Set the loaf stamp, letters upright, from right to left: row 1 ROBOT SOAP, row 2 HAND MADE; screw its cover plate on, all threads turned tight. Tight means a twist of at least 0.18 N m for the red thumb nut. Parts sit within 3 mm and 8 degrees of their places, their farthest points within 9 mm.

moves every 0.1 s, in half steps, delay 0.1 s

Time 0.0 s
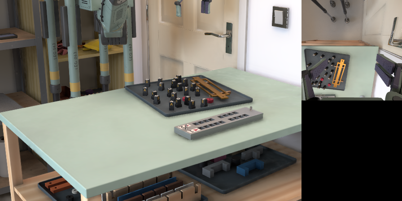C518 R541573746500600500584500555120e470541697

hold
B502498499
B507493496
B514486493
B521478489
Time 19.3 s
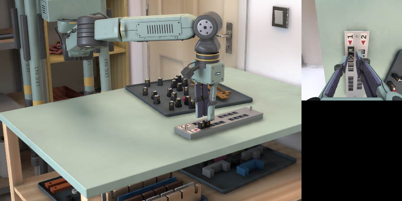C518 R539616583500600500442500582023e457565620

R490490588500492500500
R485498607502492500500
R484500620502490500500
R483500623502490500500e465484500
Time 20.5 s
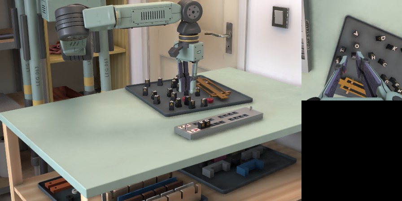C518 R530616641500600500429500571023e442559619

hold
hold
hold
R498518500
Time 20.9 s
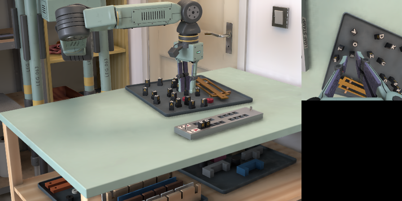C518 R530616642500600500429500571023e443559619

R498534500
R498534500
R498522500500500500486
R498512500
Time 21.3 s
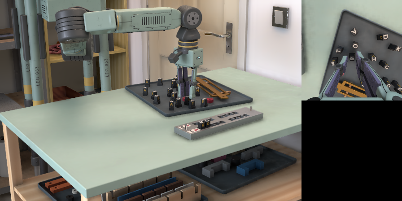C518 R530622642500600500429500571023e442561618

R500508500
hold
hold
hold
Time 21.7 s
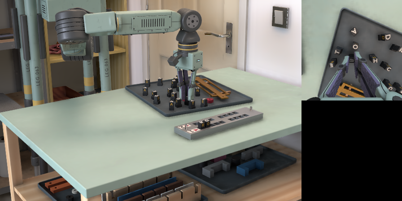C518 R530623642500600500429500571012e442562618

R500502500500500500496
hold
hold
R500486500500500500504
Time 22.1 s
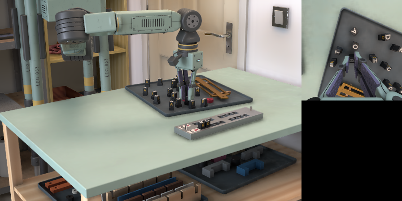C518 R530623642500600500429500571012e442562618

R500468500
R500446498500498500500e499484506
R501436494500492500500
R504446482500476500500
